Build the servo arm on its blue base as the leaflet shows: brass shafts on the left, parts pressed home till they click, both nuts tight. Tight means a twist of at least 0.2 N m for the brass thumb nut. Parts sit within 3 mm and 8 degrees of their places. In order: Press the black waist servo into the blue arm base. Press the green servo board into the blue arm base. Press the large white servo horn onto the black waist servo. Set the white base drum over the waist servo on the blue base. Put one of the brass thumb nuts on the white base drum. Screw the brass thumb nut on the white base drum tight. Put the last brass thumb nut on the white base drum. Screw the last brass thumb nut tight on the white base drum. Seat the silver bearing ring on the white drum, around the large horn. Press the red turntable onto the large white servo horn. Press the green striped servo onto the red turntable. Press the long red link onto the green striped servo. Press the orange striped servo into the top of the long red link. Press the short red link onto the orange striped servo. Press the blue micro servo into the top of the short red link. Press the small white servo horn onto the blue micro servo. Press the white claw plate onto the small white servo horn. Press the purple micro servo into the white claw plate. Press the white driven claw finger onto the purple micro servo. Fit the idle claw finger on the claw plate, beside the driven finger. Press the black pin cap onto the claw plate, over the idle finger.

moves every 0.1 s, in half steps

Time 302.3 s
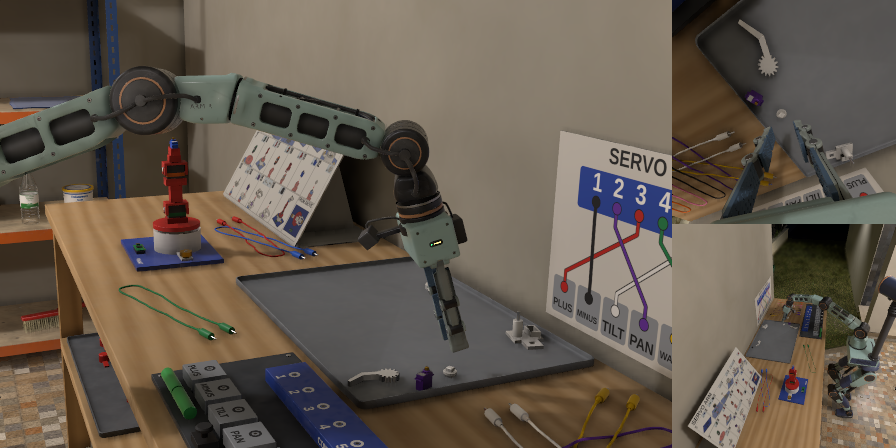C515 R546614543529596504484500599035e439535543

R499510498
R499518498
R499518498
R500512500
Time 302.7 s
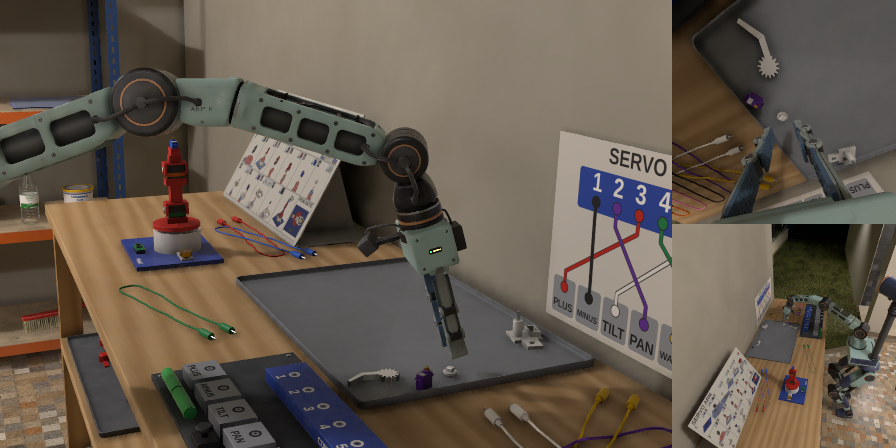C515 R546617543529596504484500599035e439535543

hold
R500502500
hold
hold
R500514500
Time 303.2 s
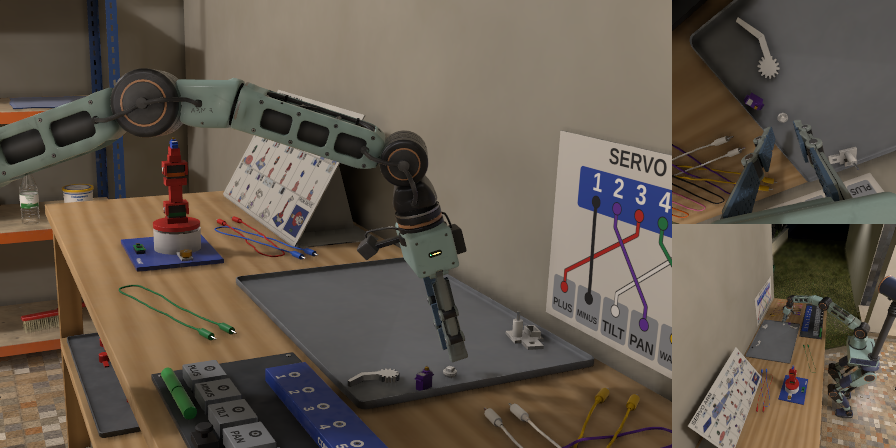C515 R546618543529596504484500599035e439535543

R498526501
R498534501
R499530503
R500524500500502500500
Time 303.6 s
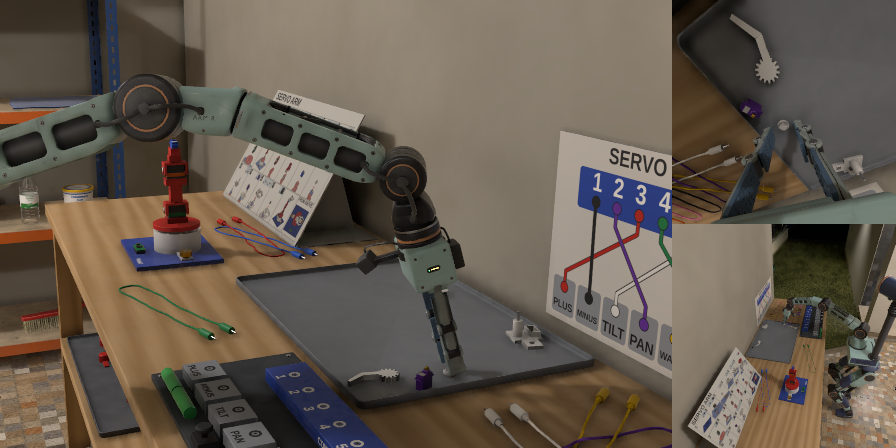C515 R545624543529596504484500599035e440537543

R500516500
R500508500
hold
hold
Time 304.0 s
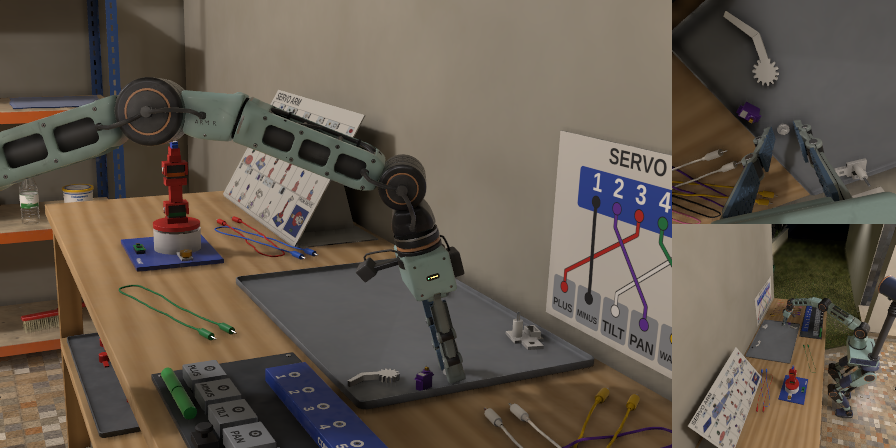C515 R545626543529596504485500599035e440538543

R500500500500500500465
hold
hold
hold
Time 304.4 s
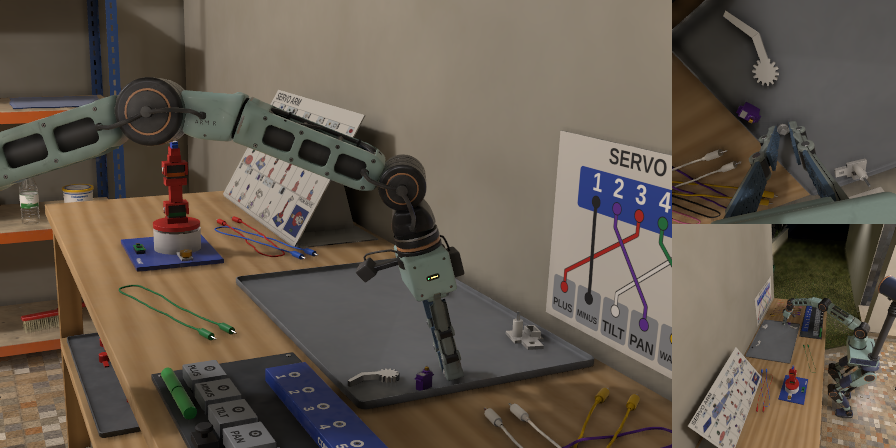C515 R545626543529596504485500599019e440538543

hold
hold
hold
hold
R498478501
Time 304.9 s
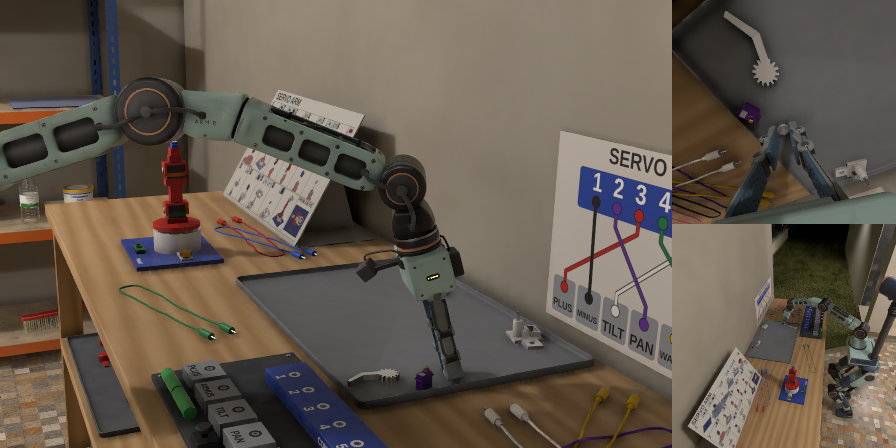C515 R545626543529596504485500599019e440538543

R494456509
R477442527500498500500
R461442546500496500500
R445440566500492500500
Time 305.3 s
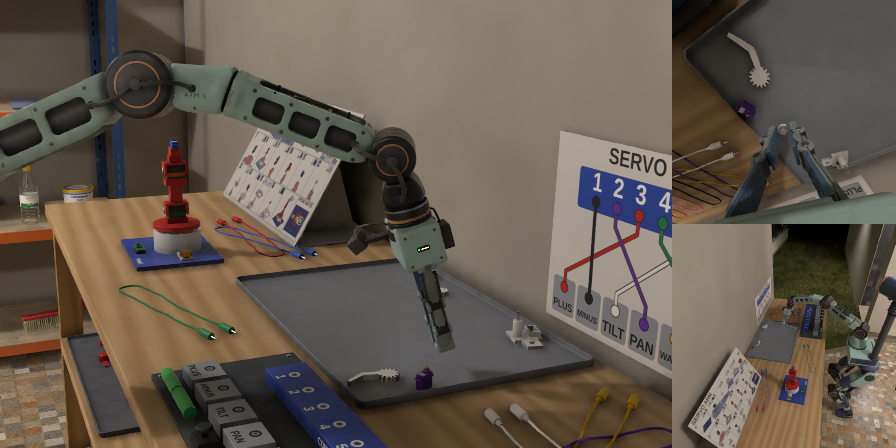C515 R541616548530595505484500599019e435527546

R435442580499488503500
R429446586499486503500
R427448587499484503500
R427452587499484503500
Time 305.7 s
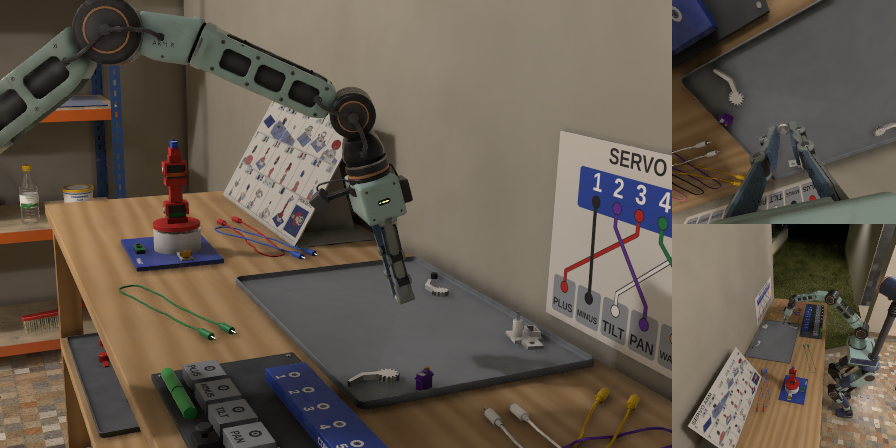C515 R526604566529595507474501597019e423510553

R427454590501482502500
R427458590501482502500
R428458589499482503500
R428460589499480503500
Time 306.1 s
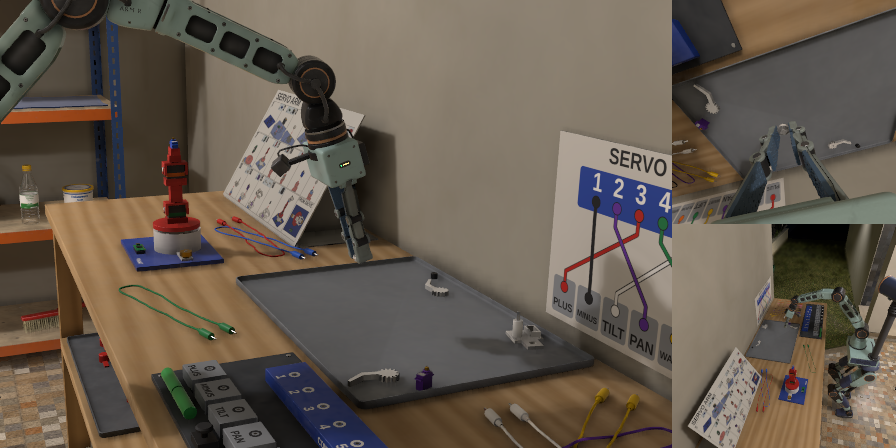C515 R510594585528595511461500592019e410500558

R427462590501478502500
R425462591501480502500
R425462591499480503500
R425464591498478501500
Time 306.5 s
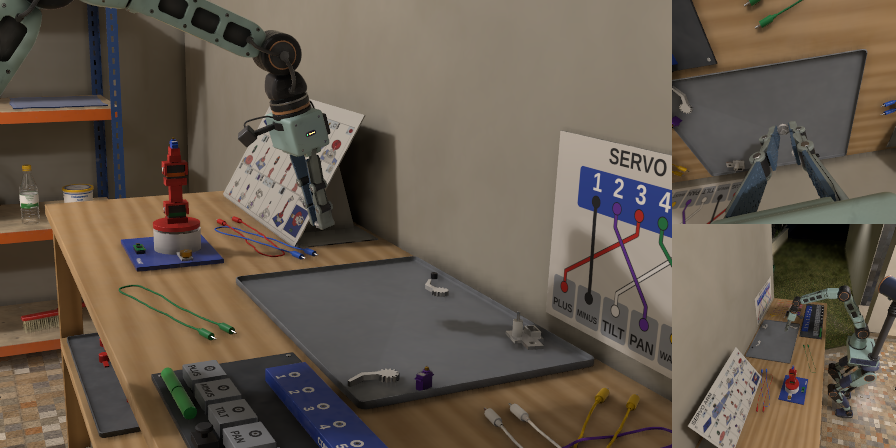C515 R494586605525596515448500585019e399493561

R425464591500478500500
R425466591501478502500
R424466593501478502500
R426466592501478502500
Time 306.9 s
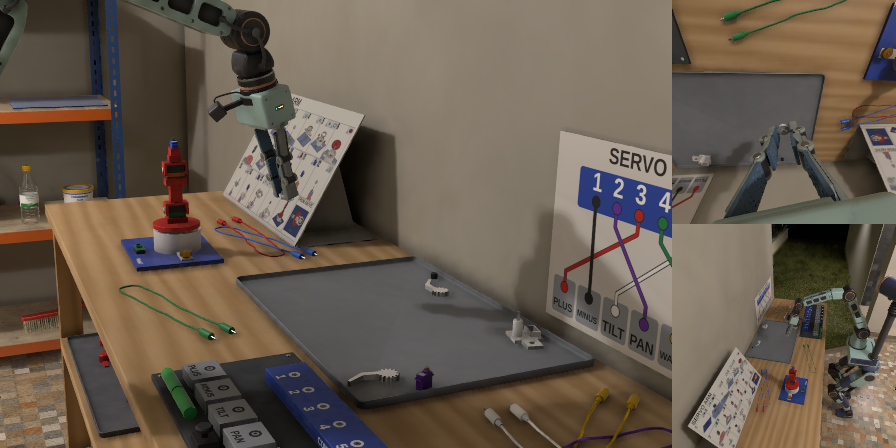C515 R477578625522596519434500575019e392490564

R424466593500478500500
R423470592500478500500
R425470591500480500500
R424470593501480502500
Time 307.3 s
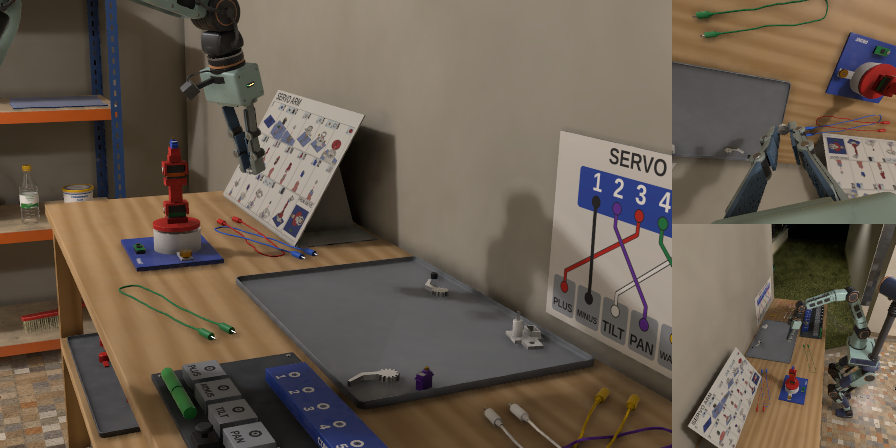C515 R461571645519596522423501564019e387489568

R424472593501480502500
R425474591501482502500
R424472593500482500500
R423474595500482500500
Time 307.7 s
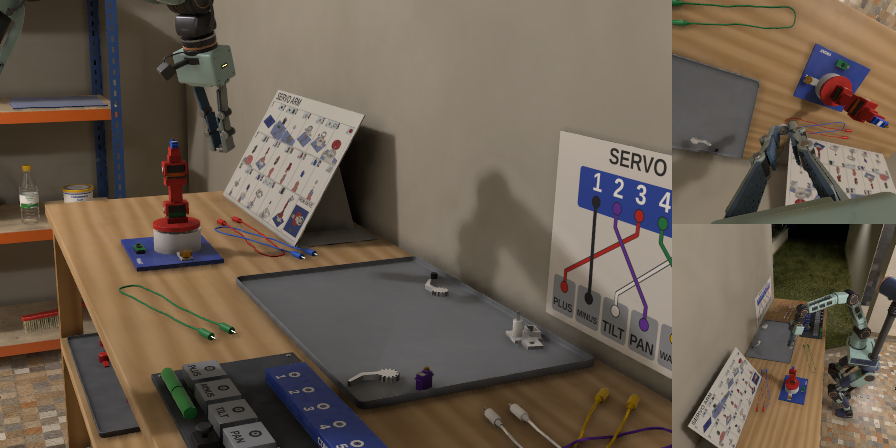C515 R444565665515596524415500553019e385492575

R423478595502484499500
R423478595503486501500
R425480591501486502500
R431488585500488500500
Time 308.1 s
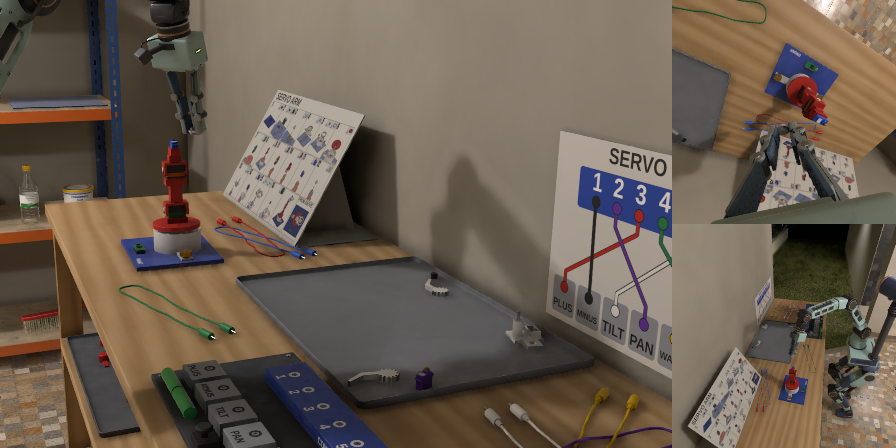C515 R427560685512596526410500543019e384497587

R439494575502492499500
R453504556
R470510536
R487514518
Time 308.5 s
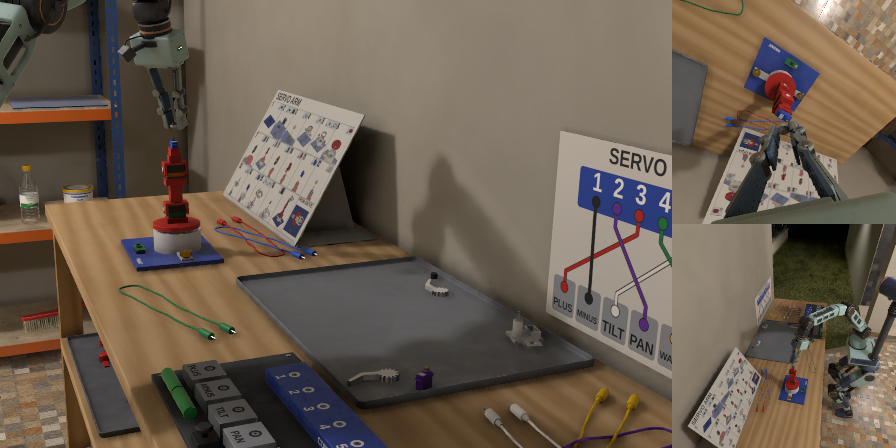C515 R417560697512596526408500540019e381503596

R496514505
R500510500
hold
hold
hold
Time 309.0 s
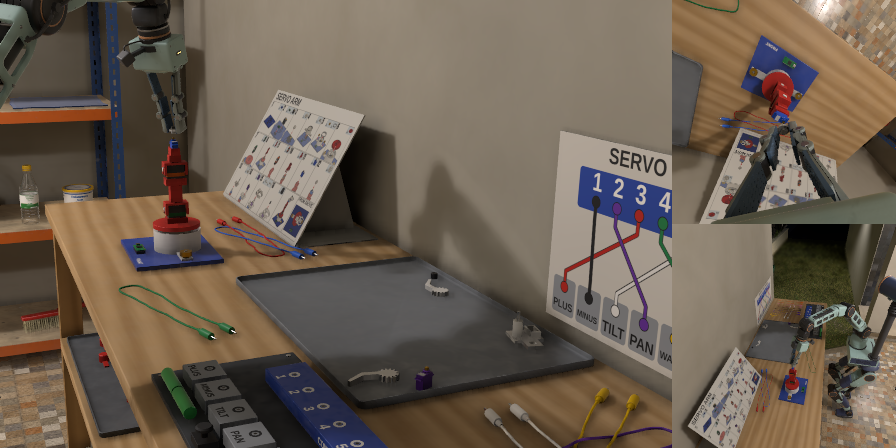C515 R416562698512596527408500540019e381503596

R498504501
R497508502
R498512501
R499512498
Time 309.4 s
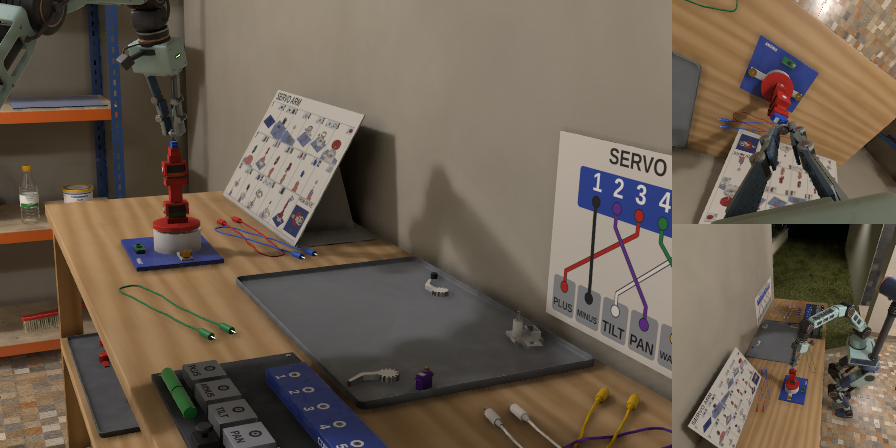C515 R416564698512596527408500540019e381503596

R501510497
R500510500
hold
R500512500
hold
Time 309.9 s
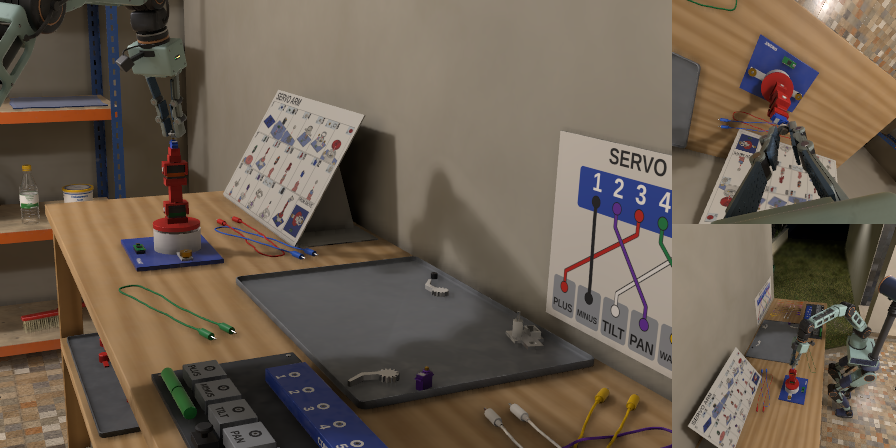C515 R416564698512595528408500540019e381503596

R501502502500500500500
R501502502
hold
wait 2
R500502500498500501500
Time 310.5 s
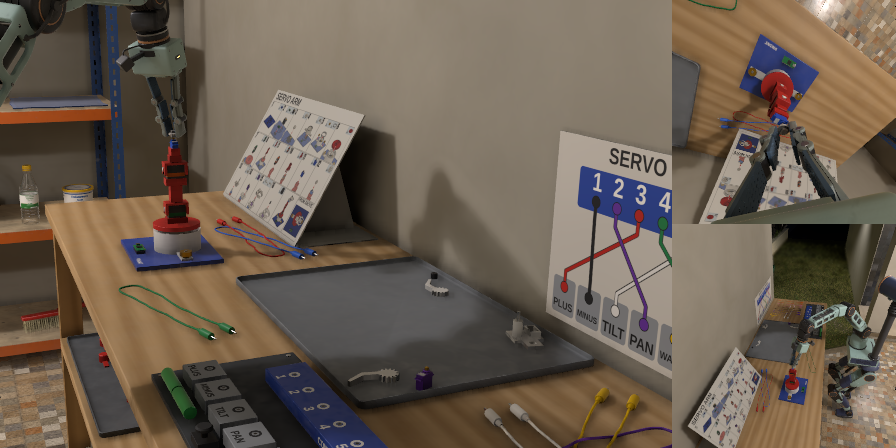C515 R416564698512595528408500540019e381503596

hold
R500502500498504501500
R500504500500510500500
R499504503500512500500
